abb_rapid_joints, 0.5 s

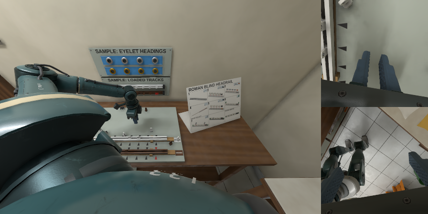R joints 168 73 -124 120 -50 116 -131, 267 -329 491, 0 0 -100, 0 -100 0, 110. L joints 85 88 -114 109 80 -62 -30, 329 450 94, 1 0 -100, 80 60 0, 17. Torso joints 480. Base. Head 40 43. Camera 93 53 614, 56 47 -68, 64 -77 0
T_ROB_R: MoveAbsJ [168.4,72.6,-124.3,119.6,-50.2,115.5,-130.6], vmax, fine, tool0;
T_ROB_R: g_MoveTo 110.0;
T_ROB_L: MoveAbsJ [85.0,88.0,-114.5,108.9,79.7,-62.0,-29.8], vmax, fine, tool0;
T_ROB_L: g_MoveTo 17.1;
Set_torso [480.4];
Set_base [0.0,0.0,0.0];
Set_head [39.9,42.9];

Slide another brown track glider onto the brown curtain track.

T_ROB_R: MoveAbsJ [168.3,72.7,-124.4,119.8,-50.3,115.4,-130.6], vmax, fine, tool0;
T_ROB_L: MoveAbsJ [85.2,70.7,-113.0,79.3,93.8,-62.8,-51.7], vmax, fine, tool0;
Set_torso [481.6];
Set_base [-0.1,0.0,0.0];
Set_head [39.8,42.9];
